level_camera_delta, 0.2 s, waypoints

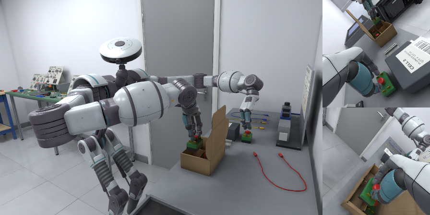R 132 360 821, 12 99 -6, 43 0 90, 14, tips 21 38 153, 30 73 154, 6 73 155. L 474 410 1050, 10 99 -9, 59 1 81, 24, tips 21 -35 153, 30 -80 155, 5 -80 154. Base. Camera 1403, -1 26 97, 100 5 0

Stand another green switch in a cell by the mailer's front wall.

R499505500500500500486t501514496i500491497m500495498 L497508496500500500501t500500500m500500500 B500500500
